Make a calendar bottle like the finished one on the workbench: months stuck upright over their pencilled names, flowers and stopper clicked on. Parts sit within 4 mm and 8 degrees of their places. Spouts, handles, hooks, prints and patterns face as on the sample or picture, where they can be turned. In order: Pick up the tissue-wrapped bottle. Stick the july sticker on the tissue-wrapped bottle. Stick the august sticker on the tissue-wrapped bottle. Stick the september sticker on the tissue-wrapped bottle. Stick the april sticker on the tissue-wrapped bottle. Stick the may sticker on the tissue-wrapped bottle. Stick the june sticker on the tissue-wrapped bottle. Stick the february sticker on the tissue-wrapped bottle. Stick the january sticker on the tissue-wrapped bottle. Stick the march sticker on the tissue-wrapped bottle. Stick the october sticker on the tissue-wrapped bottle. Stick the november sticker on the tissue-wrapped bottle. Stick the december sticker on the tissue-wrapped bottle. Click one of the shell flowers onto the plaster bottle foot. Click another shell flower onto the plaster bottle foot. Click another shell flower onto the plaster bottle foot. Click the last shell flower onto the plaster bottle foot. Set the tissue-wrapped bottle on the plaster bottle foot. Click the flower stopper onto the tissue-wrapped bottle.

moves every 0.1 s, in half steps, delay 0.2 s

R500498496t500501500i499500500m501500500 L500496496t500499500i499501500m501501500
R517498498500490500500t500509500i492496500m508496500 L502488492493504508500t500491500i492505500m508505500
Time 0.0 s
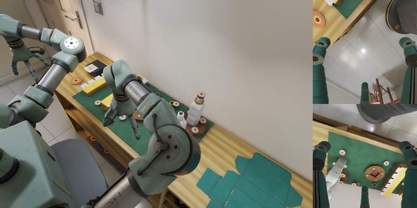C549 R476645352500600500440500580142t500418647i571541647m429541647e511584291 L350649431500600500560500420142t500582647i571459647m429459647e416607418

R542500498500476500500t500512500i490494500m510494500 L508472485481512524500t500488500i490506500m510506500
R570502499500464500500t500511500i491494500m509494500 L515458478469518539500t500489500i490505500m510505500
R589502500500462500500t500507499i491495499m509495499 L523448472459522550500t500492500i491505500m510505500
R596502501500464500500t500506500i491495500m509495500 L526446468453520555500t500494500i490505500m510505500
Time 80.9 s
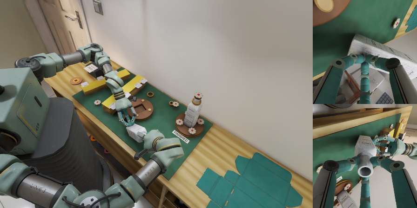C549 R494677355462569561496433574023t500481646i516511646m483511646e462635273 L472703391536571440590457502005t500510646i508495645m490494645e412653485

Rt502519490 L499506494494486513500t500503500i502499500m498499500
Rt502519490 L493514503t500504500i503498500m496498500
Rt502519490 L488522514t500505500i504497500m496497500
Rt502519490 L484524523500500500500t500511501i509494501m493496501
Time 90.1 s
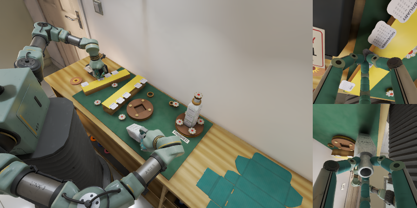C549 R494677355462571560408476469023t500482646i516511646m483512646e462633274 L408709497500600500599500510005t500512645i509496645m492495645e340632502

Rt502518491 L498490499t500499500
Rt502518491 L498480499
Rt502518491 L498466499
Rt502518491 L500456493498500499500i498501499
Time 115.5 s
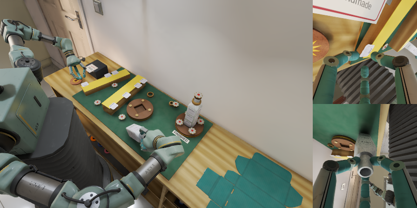C549 R494677355462571560408476469023t500481646i516510646m483511646e462633275 L378704488541571442591465522030t500522646i520489646m480488646e307623487

Rt502518491i476486485 L516520477
Rt502518491 L514520478
Rt502518491 L511516481
Rt502518491 L507512486t500499500i499501500m501501500
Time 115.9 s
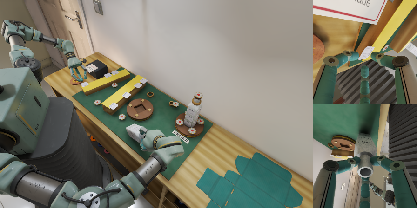C549 R494677355462571560408476469023t500481646i516511646m483511646e462633275 L381708485541571442591465521030t500522646i520489646m480488646e309625489

Rt502518491 L504508491t500497499i496502498m504502498
Rt502518491 L502504494t500496500i496502500m504502500
Rt502518491 L501500496t500496501
Rt502518491 Lt500497501i498501501m502501501
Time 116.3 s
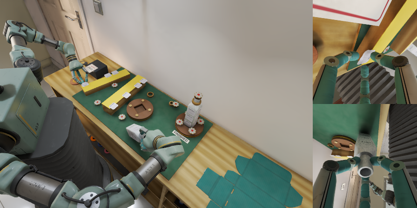C549 R494677355462571560408476469023t500481646i516511646m483511646e462633275 L383710483541571442591465522025t500521646i518490646m482489645e310626489

Rt502518491 L498494496t500496500i496502500m503502500
Rt502518491 L496494499t500495500i496502500m503502500
Rt502518491 L493496503i496502500m504502500
Rt502518491 L495500504t500497500i497502500m503502500
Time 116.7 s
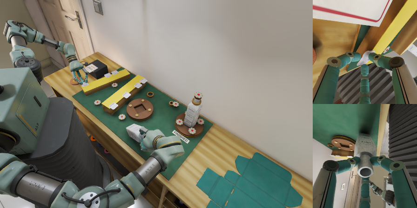C549 R494677355462571560408476469023t500481646i516511646m483511646e462633275 L383710483541571442591465521017t500516647i514492646m485491646e309625489

Rt502518491 L496500502t500498499i498501499m501501499
Rt502518491 Lt500496498i496503498m503502498
Rt502518491 Lt500499500i499501500m501501500
Rt502518491 Lt500498499i497502499m503502499
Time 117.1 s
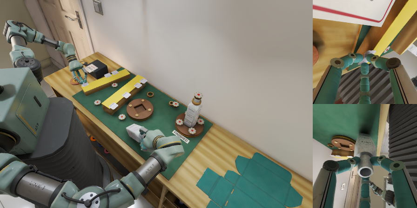C549 R494677355462571560408476469023t500481646i516511646m483511646e462633275 L382710483541571442591465522009t500512646i511494646m488493646e310626489

Rt502518491
Rt502518491 L499496497t500498499
Rt502518491 L502494494
Rt502518491 L503488492
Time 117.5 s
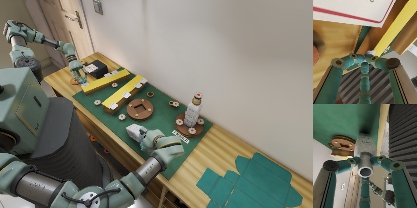C549 R494677355462571560408476469023t500481646i516511646m483511646e462633275 L382710483541571442591465522004t500510645i509495646m491495645e310625489

Rt502518491 L503484492
Rt502518491 L502474494
Rt502518491 L498462499i498501499e485490490
Rt502518491 L502444494
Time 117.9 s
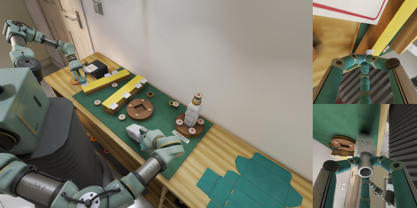C549 R494677355462571560408476469023t500481646i516511646m483511646e462633275 L383709482541571442591465521003t500509645i509495645m491495645e309624489

Rt502518491 L514424483498500496500
Rt502518491 L534424460494502494500
Rt502518491 L558436438491502492500m501500500
Rt502518491 L578458420491502492500
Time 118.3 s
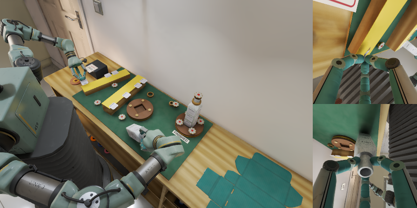C549 R494677355462571560408476469023t500481646i516511646m483511646e462632275 L384699481542570442591464522003t500509645i508495645m491495645e306621486

Rt502518491 L586472411491502492500
Rt502518491 L588480408491502492500e550522533
Rt502518491 L589484406491502492500e559530537
Rt502518491 L589486406494502491500
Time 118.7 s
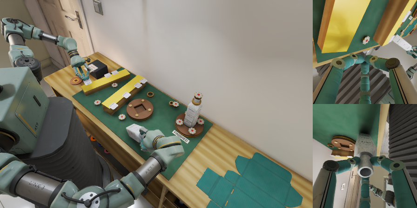C549 R494677355462571560408476469023t500481646i516511646m483511646e462632275 L398692467544565438589461522003t500509645i508495645m491495645e311622490

Rt502518491 L589488406494502491500
Rt502518491 L589488406494502491500
Rt502518491 L589492406493502493500
Rt502518491 L589492406493500493500
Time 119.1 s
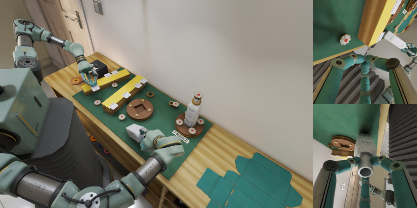C549 R494677355462571560408476469023t500481646i516511646m483511646e462633275 L415690451546560435588458522003t500509645i508495645m491495645e325627497

Rt502518491 L589492406493500493500m502500499
Rt502518491 L589492406493500493500
Rt502518491 L588494408493502493500
Rt502518491 L589496406493502493500
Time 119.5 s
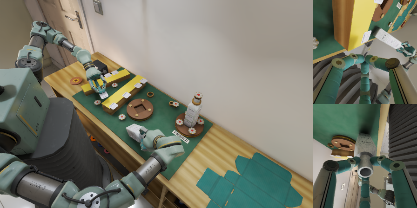C549 R494677355462571560408476469023t500481646i516511646m483511646e462633275 L431689434548556432586455523003t500509645i508495645m491495645e346633503

Rt502518491 L589496406493500493500e639546497
Rt502518491 L589498406493500493500e641542486
Rt502518491 L588498408494500491500
Rt502518491 L588504408494500491500
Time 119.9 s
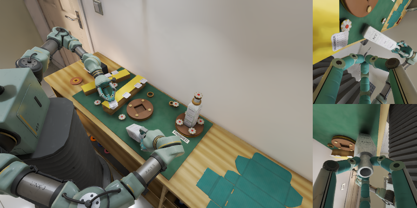C549 R494677355462571560408476469023t500481646i516511646m483511646e462633275 L448688418549550429585452524003t500509645i508495645m492495644e370642503

Rt502518491 L587506406494500491500
Rt502518491 L578516415493500493500
Rt502518491 L561526430493500493500
Rt502518491 L538528453
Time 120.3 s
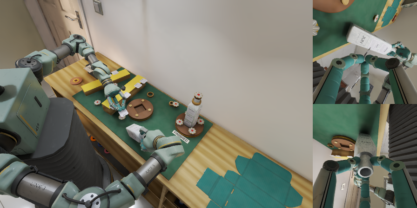C549 R494677355462571560408476469023t500481646i516511646m483511646e462633274 L464689401550545426582449525003t500509645i508495645m492495644e392652497

Rt502518491 L517518475m501501499
Rt502518491
Rt502518491
Rt502518491 Lm501500500
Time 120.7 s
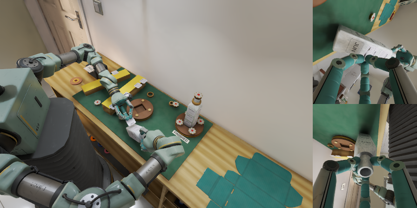C549 R494677355462571560408476469023t500481646i516511646m483511646e462633274 L471694393551542425581448527003t500509645i508495645m492496644e397659492

Rt502518491
Rt502518491 L499502497
Rt502518491 L503508492501502503500
Rt502518491 L502516489506504506500i499502499
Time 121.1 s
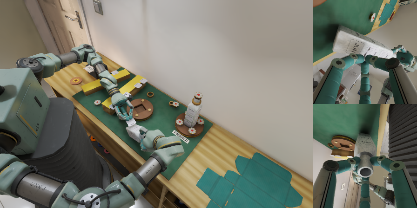C549 R494677355462571560408476469023t500481646i516511646m483511646e462633274 L471694393552542425581448527003t500509645i508495645m492496644e397659492

Rt502518491 L502522494513504509500e531482490
Rt502518491 L499524494522502514500e538476487
Rt502518491 L499522494528500519500
Rt502518491 L501518491531498518500i498501499
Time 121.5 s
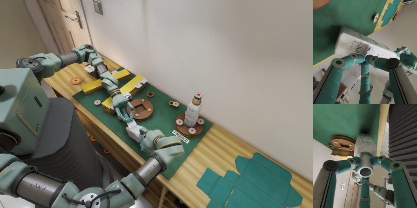C549 R494677355462571560408476469023t500481646i516511646m483511646e462633274 L472697392548547426583450523003t500509645i509496645m492496644e402657491

Rt502518491 L503514488529498517500
Rt502518491 L505510489524498514500
Rt502518491 L504506491517498511500
Rt502518491 L503504492512500508500
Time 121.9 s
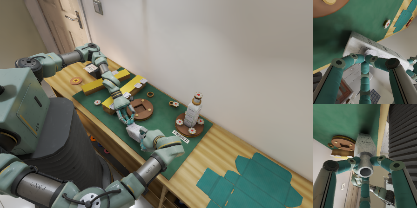C549 R494677355462571560408476469023t500481646i516511646m483511646e462633274 L472701391543564436589456515003t500509645i509496645m492496644e410653487

Rt502518491 L502504494508500506500
Rt502518491 L502502494
Rt502518491
Rt502518491 Lm501499500
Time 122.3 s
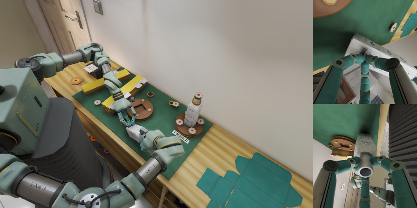C549 R494677355462571560408476469023t500481646i516511646m483511646e462633274 L473703390540571441591459513002t500509645i508496645m492496644e414651484

Rt502518491
Rt502518491 L496498499
Rt502518490i477485484 L493494503
Rt502518490 L491494506
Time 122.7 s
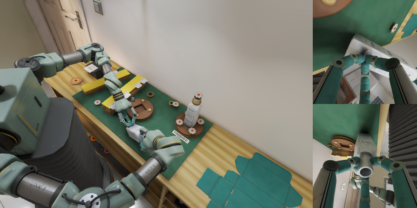C549 R494677355462571560408476469023t500481646i516511646m483511646e462633274 L473703390540571442591460512002t500509645i508496645m492496644e414651484

Rt502518491 L492496509
Rt502518491i477486485 L492498509
Rt502518491
Rt502518491i476485485
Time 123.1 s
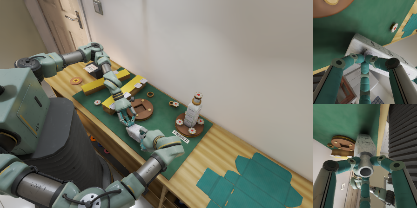C549 R494677355462570560408476469023t500481645i517511646m483512646e462633274 L472703391539571442591460512003t500509645i509495646m492495645e413651485

Rt502518491i476485484
Rt502518491
Rt502518491
Rt502518491 L498498499t500501500i499500499m499499500
